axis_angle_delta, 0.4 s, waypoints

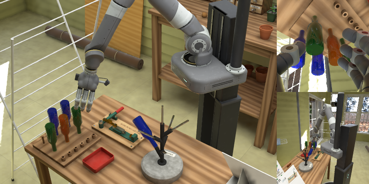R 613 -131 228, 29 -3 -96, 37 93 8, 62, tips 0 -44 176, 30 41 178, 0 42 178, -30 42 178. Base. Camera 925 1433 1388, -30 -76 -58, -92 38 -3

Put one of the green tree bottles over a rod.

position: 3.4 -3.3 -0.2; rotation: -0.41 -0.54 0.74 13.7; gripper: 6.2; thumb: 0.0 0.0 0.0; index: 0.0 0.0 0.0; middle: 0.0 0.0 0.0; ring: 0.0 0.0 0.0
base: 0.0 0.0 0.0
